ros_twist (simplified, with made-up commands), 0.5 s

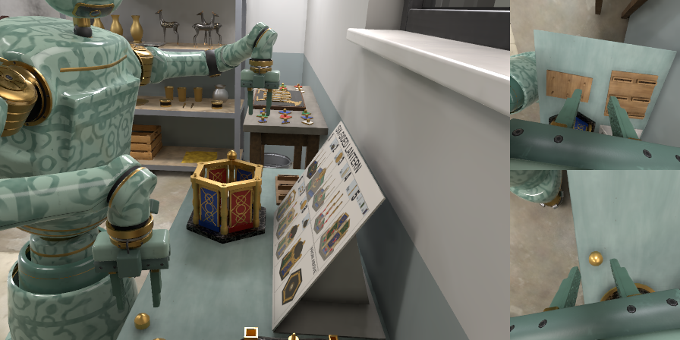R 415 -340 57, 1 0 -100, 94 33 1, 47. L 472 341 222, 0 0 -100, 100 8 0, 41. Base. Camera 709 -824 516, -19 91 -38, 98 22 3

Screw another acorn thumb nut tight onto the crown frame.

right_twist: {linear: {x: 0.002, y: 0.003, z: -0.086}, angular: {x: -0.02, y: 0.01, z: 0.00}}
right_gripper: {position: 0.047}
left_twist: {linear: {x: 0.000, y: 0.000, z: 0.000}, angular: {x: 0.00, y: 0.00, z: 0.00}}
left_gripper: {position: 0.041}
cmd_vel: {linear: {x: 0.000, y: 0.000}, angular: {z: 0.000}}
